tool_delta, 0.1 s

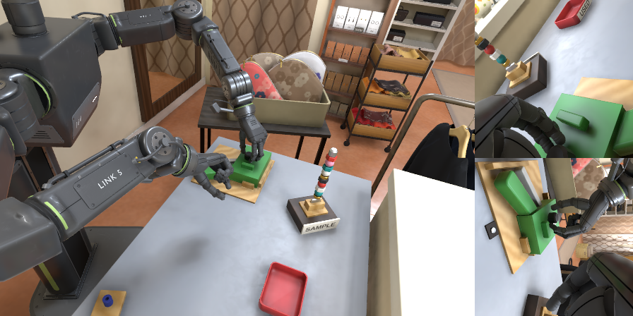R 7 457 454, 61 76 -24, 36 0 93, 12, tips 13 22 104, 13 56 105, 5 37 63, -8 34 55, -18 32 50. L 74 527 674, -1 100 2, -62 -2 78, 30, tips 12 -18 104, 20 -60 105, 6 -61 105, -9 -34 54, -18 -34 49. Base. Camera 585, 5 63 78, 100 -8 0

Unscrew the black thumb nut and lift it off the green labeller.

R500500500500500500501t500500500i500501500m500500500r500500500l500500500 L498499499502499556501t500500500i500500500m500500500r500500500l500500501
